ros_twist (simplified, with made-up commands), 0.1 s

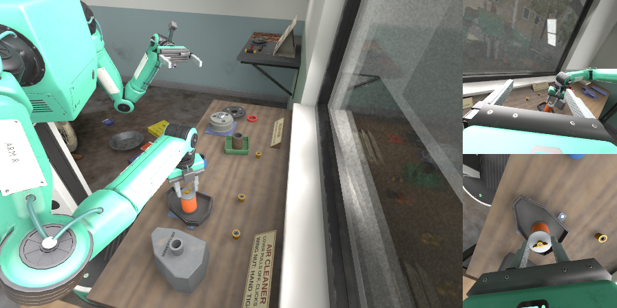R 428 -250 836, -1 0 -100, 94 34 -1, 46. L 449 105 1117, 44 -90 -7, -89 -44 14, 110. Camera 478 -768 1414, 13 75 -64, 99 -15 2

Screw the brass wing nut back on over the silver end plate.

right_twist: {linear: {x: 0.000, y: 0.000, z: 0.000}, angular: {x: 0.00, y: 0.00, z: 0.00}}
right_gripper: {position: 0.028}
left_twist: {linear: {x: 0.000, y: 0.000, z: 0.000}, angular: {x: 0.00, y: 0.00, z: 0.00}}
left_gripper: {position: 0.110}
